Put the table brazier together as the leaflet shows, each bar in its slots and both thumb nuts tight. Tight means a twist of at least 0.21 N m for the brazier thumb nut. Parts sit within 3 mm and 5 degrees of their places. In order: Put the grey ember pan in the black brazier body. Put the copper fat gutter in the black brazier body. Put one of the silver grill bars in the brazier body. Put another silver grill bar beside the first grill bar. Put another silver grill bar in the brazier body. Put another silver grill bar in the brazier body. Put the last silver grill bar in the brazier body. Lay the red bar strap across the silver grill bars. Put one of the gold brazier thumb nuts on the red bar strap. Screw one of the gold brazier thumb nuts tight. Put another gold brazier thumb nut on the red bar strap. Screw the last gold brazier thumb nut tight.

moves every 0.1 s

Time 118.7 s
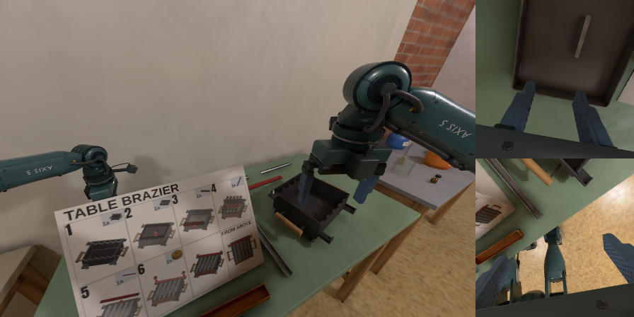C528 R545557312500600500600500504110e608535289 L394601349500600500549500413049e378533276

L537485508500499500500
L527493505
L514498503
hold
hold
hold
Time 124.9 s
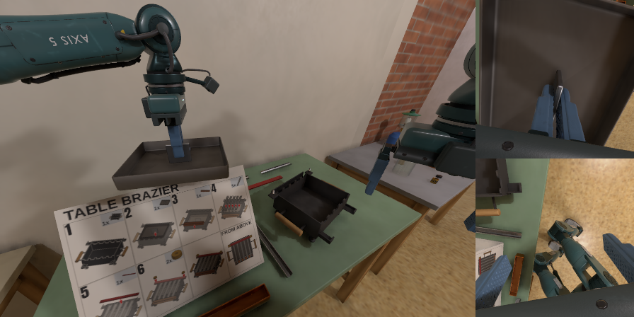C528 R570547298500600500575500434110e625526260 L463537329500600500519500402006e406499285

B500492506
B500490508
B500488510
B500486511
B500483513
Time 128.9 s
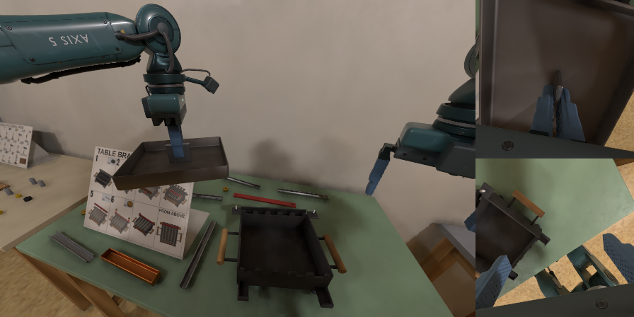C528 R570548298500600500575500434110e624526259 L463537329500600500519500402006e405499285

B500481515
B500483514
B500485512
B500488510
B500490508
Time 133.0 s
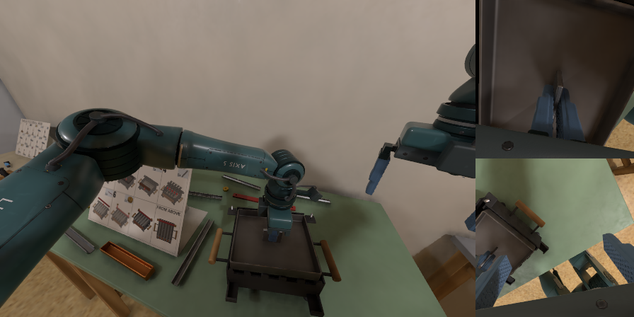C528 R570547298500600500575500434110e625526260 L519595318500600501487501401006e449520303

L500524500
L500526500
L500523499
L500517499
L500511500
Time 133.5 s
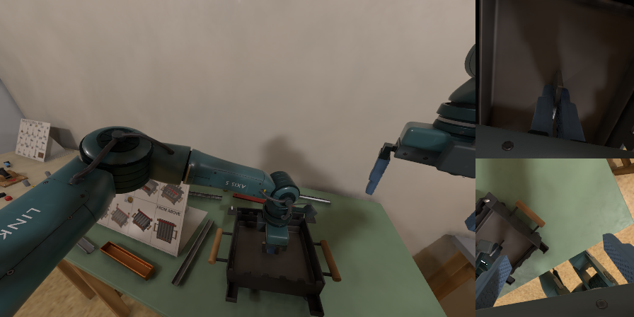C528 R570547298500600500575500434110e625526260 L519608318499600501487501401006e450527304

L500505500e503500500
hold
hold
hold
L500500500500500500515
L500500500500500500514
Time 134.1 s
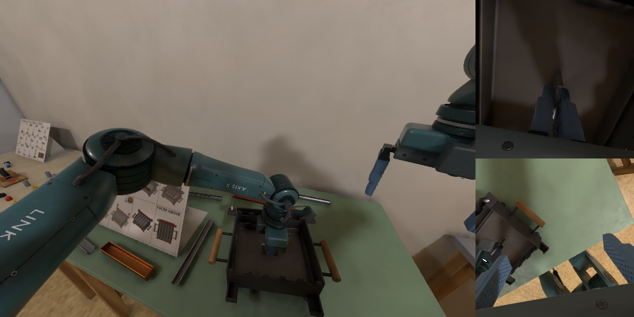C528 R570548298500600500575500434110e625526260 L519609319499600501487501401007e451528304

hold
hold
L500499500
L500492500
L500483500
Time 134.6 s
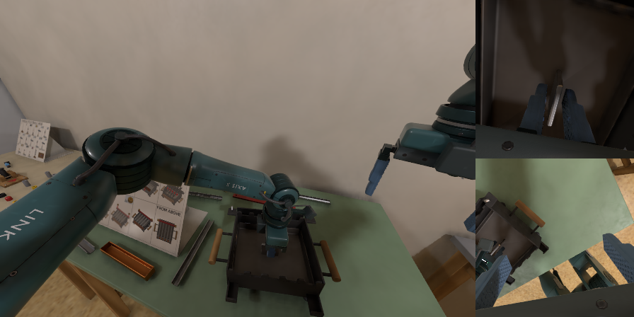C528 R570548298500600500575500434110e625526260 L519608319499600501487501401020e451527304

L499471500
L498462500500500500530
L492456500
L483458500
L468470499
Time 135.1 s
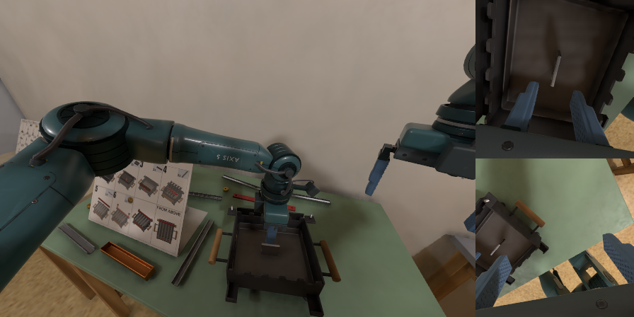C528 R570548298500600500575500434110e625526260 L516588318500600501487501401044e444517302

L455486499
L448497499e451491493
L447504498
L448507498499501500500
L448508499499502500500
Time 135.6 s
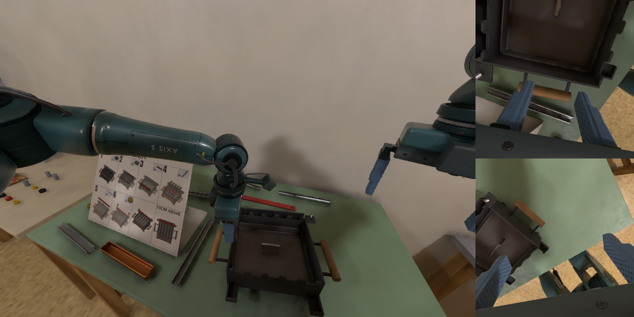C528 R570547298500600500575500434110e625526260 L489585318500600501487501401050e419513298

L447509498499503500500
L448508498500505500500
L448508498500505501500e457505478
L448508498500505501500e460505475
L448508499500506501500e461508473
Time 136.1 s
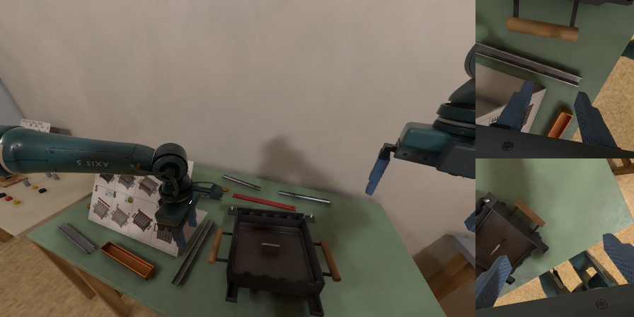C528 R570547298500600500575500434110e625526260 L461590317501600501478501402050e394517287

L448508499499506500500
L448507498499506500500
L448508498500506501500
L448508498500506501500
L448509498500505501500e475512466
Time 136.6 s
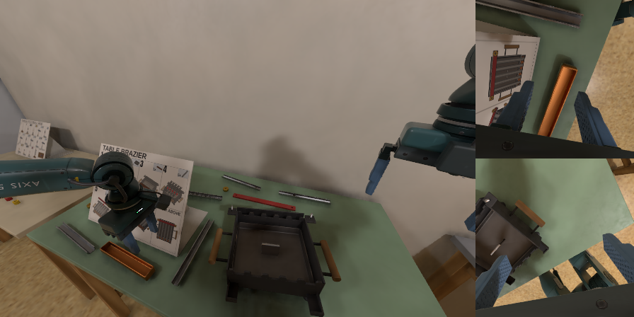C528 R570547298500600500575500434110e625526260 L433594316501600501467501406050e375525270

L449511498500504501500e479512467
L453513499500504500500e484513472
L464516499499504500500
L476516499
L489511499500501501500
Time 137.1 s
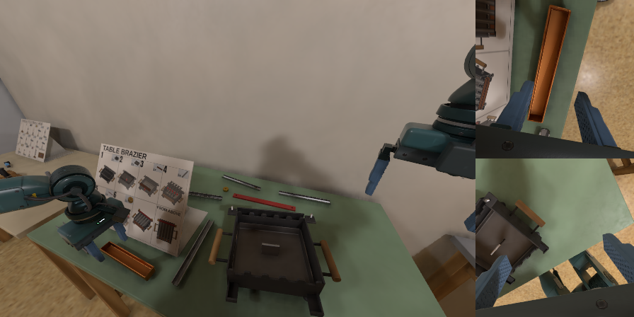C528 R570548298500600500575500434110e625526260 L411602315501600500461500408050e367531256

hold
L500500500
hold
L500501501500500500468
L502508501
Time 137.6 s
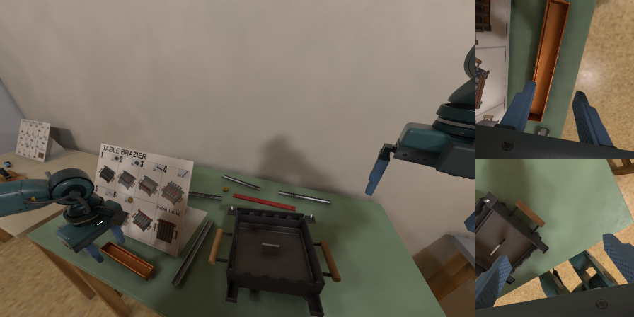C528 R570548298500600500575500434110e625526260 L410603315500600500460501408040e367531256

L503518502
L502527502
L501531501e502513508
L501528500e500513504
L500521500
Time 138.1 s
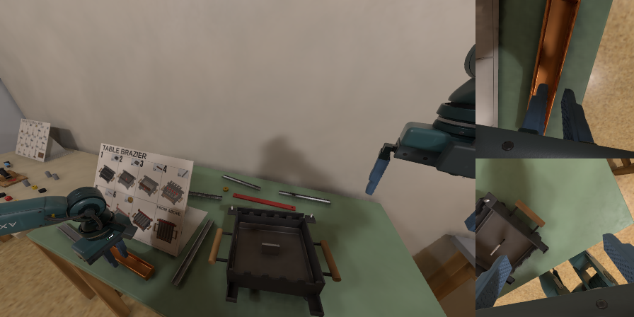C528 R570547298500600500575500434110e625526260 L411617316500600500461500408018e368536260

L500516500
L500512500
hold
L500501500
hold
L500500500
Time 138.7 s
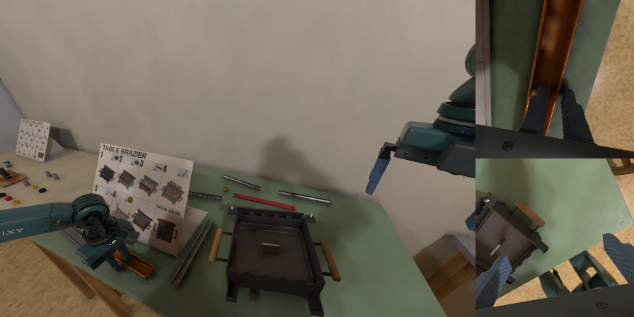C528 R570547298500600500575500434110e625526260 L411621316500600500461500408018e368537261

L500500500500499500482
hold
L500500500500500500500
hold
L500499500
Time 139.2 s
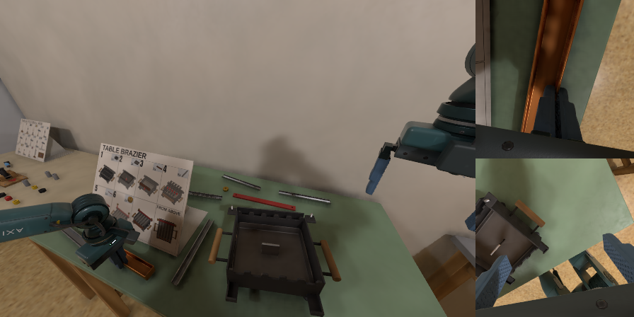C528 R570547298500600500575500434110e625526260 L411621316500600500461500408003e368537261

L500492500
L501482500
L503469500
L506459498
L515453496
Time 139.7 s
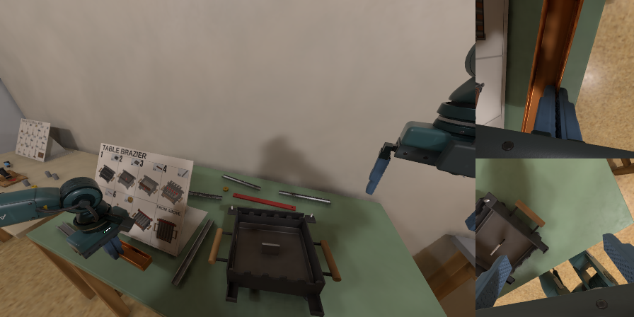C528 R570547298500600500575500434110e625526260 L413606315500600501461501408002e367535258

L525455492e504483504
L537464489e508480512
L546474486
L551484485500498500500
L552490484500496499500
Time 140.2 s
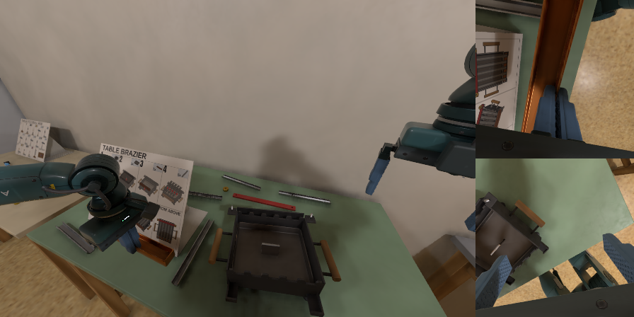C528 R570547298500600500575500434110e625526260 L436591308500600501463500407002e372526266

L553493484500494499500
L554494484500492499500e531483534
L554494484500491499500e536481534
L553493484500491499500e539483532
L553493484500491499500e543484530
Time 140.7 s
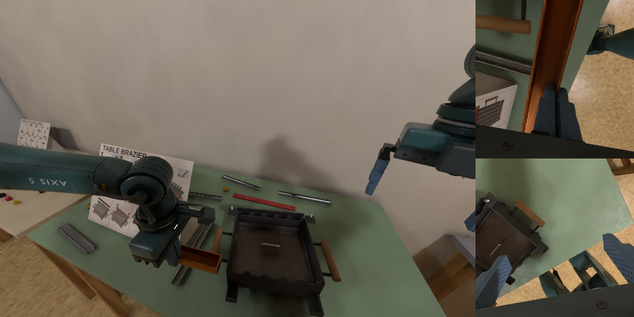C528 R570547298500600500575500434110e625526260 L464588299500600500477500403002e390517284

L554494483500491499500
L554494484500493500500
L554494484500494499500
L554494484
L553494484e556490511
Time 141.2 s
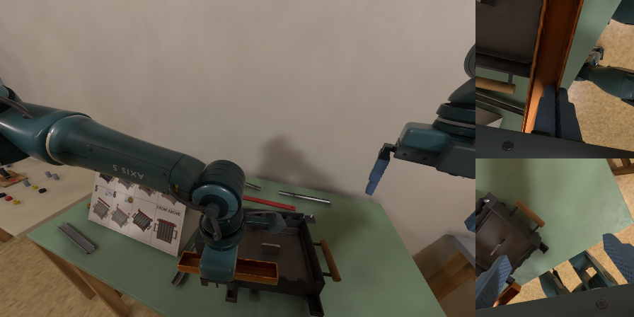C528 R570547298500600500575500434110e625526260 L493585290500600500488500401002e418511297

L553496484
L551499485
L540506487
L527510492
L513508497
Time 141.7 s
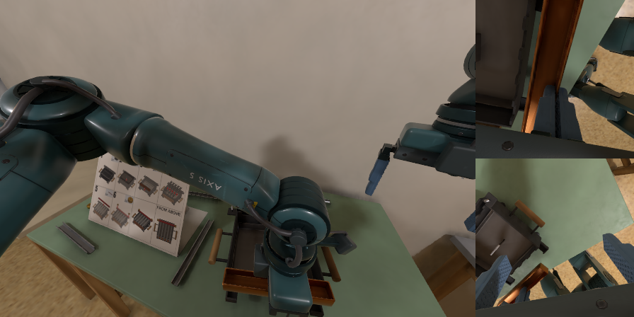C528 R570548298500600500575500434110e625526260 L514587284500600500488500401002e444510300

hold
L500500500
hold
L500501501
L501510506
L502520510
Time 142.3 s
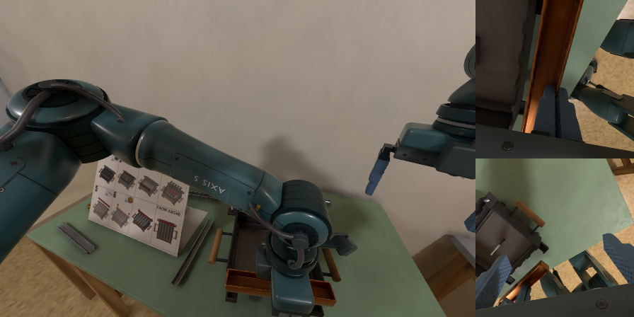C528 R570548298500600500575500434110e625526260 L515589285501600500488501401002e445512300

L501526510
L501526508500500501500
L501524506
L501521504499500500500
L500517502
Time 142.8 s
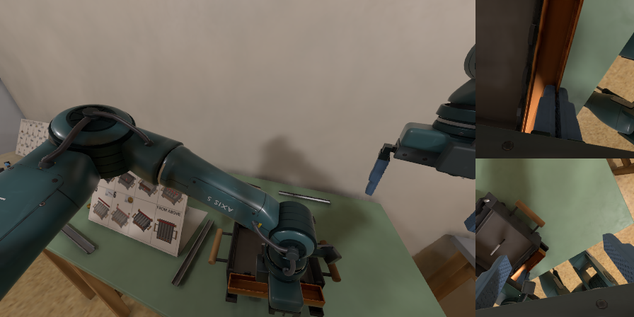C528 R570548298500600500575500434110e625526260 L515603289500600499488499401002e448520303

L499514501
L500512500
L500510499
L500506499
hold
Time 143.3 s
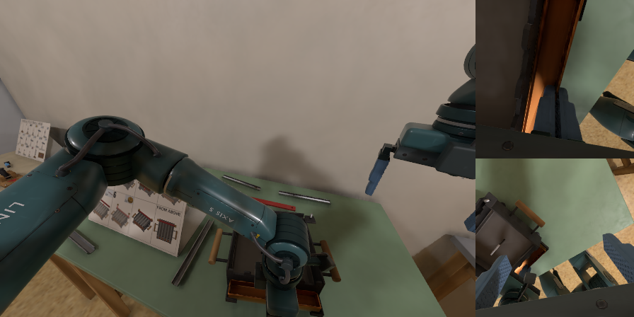C528 R570548298500600500575500434110e625526260 L515609289500600499488499401002e449523303

hold
L500500500500500500514
L500500500500500500512
hold
hold
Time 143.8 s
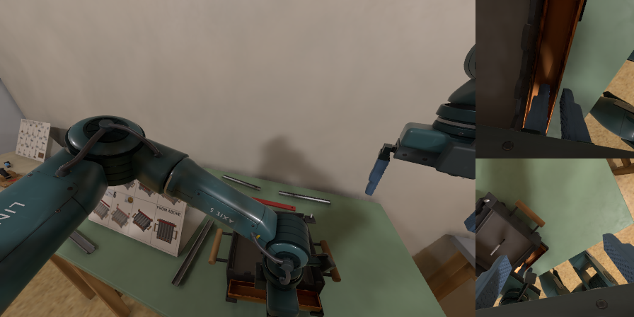C528 R570548298500600500575500434110e625526260 L515609289500600499488499401014e449523303

L500499500
L500492500
R500498500500500500460 L500481500
R498490500500500500460e497491500 L500467500e493480495
R492483501500499500460e493480503 L498457501500499500536
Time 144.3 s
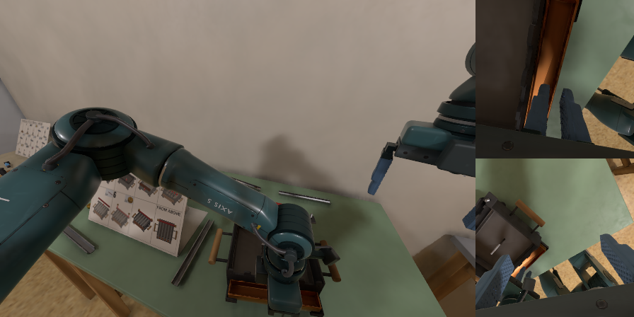C528 R570546298500600500575500434100e624525260 L515601289500600499488499401014e447518302

R475486504500497500460e487475514 L490451501501496500500
R458494507500496500460e480474526 L480452500500492500500
R449506509500496500500e476477531 L468459501500488501500
R449516509500496500500e474481531 L458467502500486501500
R450522509500495500500 L451473501500485500500
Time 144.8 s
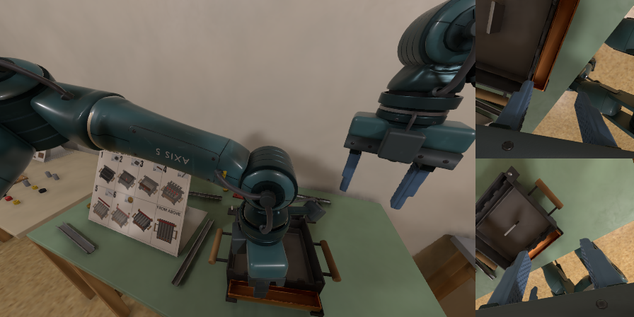C528 R549545302501600500580499439055e614512273 L502577289500600500504500400050e430505297

R450523509500495501500 L448477501500484500500
R449523509500495501500 L448479501500484501500
R450524509500494501500e463492531 L448480501500484501500
R450524508500494501500e461493529 L447481501500485501500
R450523508500494501500 L446481502500485501500
